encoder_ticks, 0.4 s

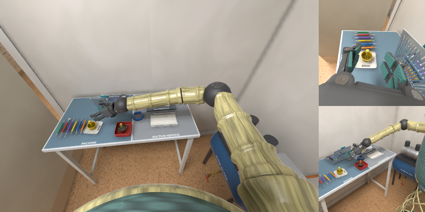R joints 85 7 76 93 -121 -19 -145, 680 410 156, 17 84 -52, 97 -24 -8, 64. Torso joints 761. Camera 133 2 754, 73 2 -69, 2 -100 0
3021,2123,2910,3110,670,1834,395,64,761

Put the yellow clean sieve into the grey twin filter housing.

3087,1964,2878,2971,810,1693,371,64,759
